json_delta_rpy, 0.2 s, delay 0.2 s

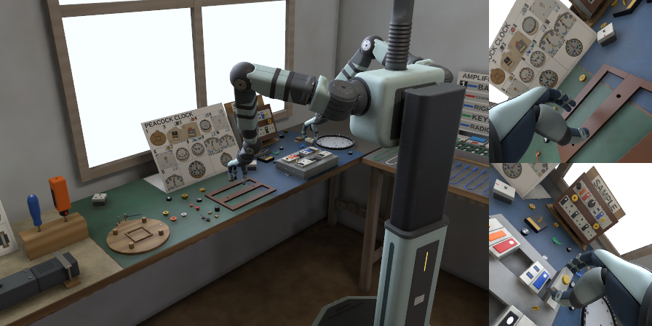R 582 -76 104, -1 2 -100, 98 21 -1, 40, tips 13 12 104, 20 65 105, 6 65 105, -8 36 47. L 448 368 61, -1 0 -100, -97 -24 1, 42, tips 13 -12 104, 20 -67 105, 5 -67 105, -8 -34 56. Base. Camera -911 1069 800, 81 -43 -40, -48 -88 -2

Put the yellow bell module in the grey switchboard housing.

{"right": {"grip": 0.31}}
